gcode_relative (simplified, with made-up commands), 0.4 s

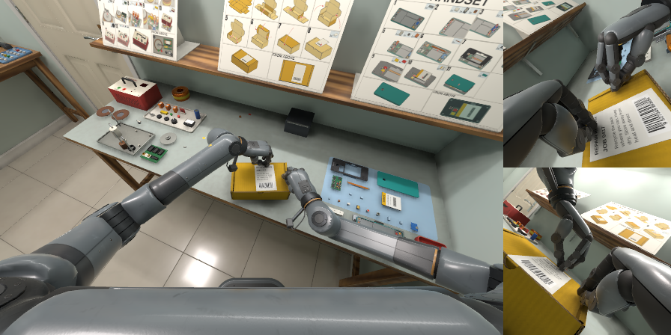R 498 -129 877, 65 18 -74, 70 23 68, 0, tips 16 46 121, 24 53 126, 6 49 124, -13 42 59. L 560 -51 880, 8 -24 -97, -27 93 -26, 0, tips 13 -43 119, 24 -51 125, 6 -52 125, -13 -52 121. Base. Head 0 54. Camera 119 1 1469, 58 0 -81, 0 -100 0

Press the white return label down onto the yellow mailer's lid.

T1 G91 G1 X-0.1 Y0.0 Z-1.1
T1 M100 (thumb) -0.8 -6.8 2.4
T1 M100 (index) 0.1 3.8 1.6
T1 M100 (middle) 0.0 3.3 1.4
T1 M100 (ring) 0.2 -0.3 3.7
T2 G91 G1 X-3.7 Y18.3 Z1.1 A4.2 B1.2 C-2.4 S0.5
T2 M100 (thumb) 0.5 -5.9 -2.3
T2 M100 (index) 0.5 5.2 -1.0
T2 M100 (middle) 0.0 2.1 -1.1
